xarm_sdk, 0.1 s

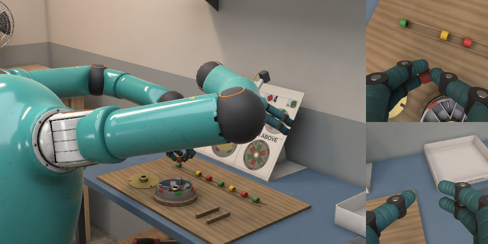R 571 -298 285, 80 -16 -57, -19 -98 1, 27, tips 0 -23 146, 12 21 146, -12 22 146. L 546 61 104, 41 37 -83, 36 -90 -22, 5, tips 0 12 146, 12 -7 146, -12 -13 147. Base. Camera -402 -1140 674, 60 75 -29, 78 -62 0
right.set_servo_cartesian([570.8, -298.1, 285.5, 179.4, -55.2, -10.7])
right.set_gripper_position(185)
right.move_thumb(0.0, -22.8, 145.6)
right.move_index(11.5, 21.4, 146.4)
right.move_middle(-11.5, 22.1, 146.5)
left.set_servo_cartesian([545.8, 60.7, 103.5, -164.9, -30.7, 14.0])
left.set_gripper_position(32)
left.move_thumb(0.0, 11.9, 145.8)
left.move_index(11.5, -6.7, 145.8)
left.move_middle(-11.5, -13.3, 147.5)
base.move(0.0, 0.0, 0.0)

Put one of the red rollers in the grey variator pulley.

right.set_servo_cartesian([570.8, -298.1, 284.8, 179.4, -55.2, -10.7])
right.set_gripper_position(184)
right.move_thumb(0.0, -22.0, 145.6)
right.move_index(11.5, 21.7, 146.5)
right.move_middle(-11.5, 22.6, 146.9)
left.set_servo_cartesian([522.6, 43.0, 101.1, -165.6, -26.2, 22.9])
left.set_gripper_position(0)
left.move_thumb(0.0, 8.8, 144.8)
left.move_index(11.5, -6.8, 145.8)
left.move_middle(-11.5, -8.3, 145.9)
base.move(-0.1, 0.0, 0.0)
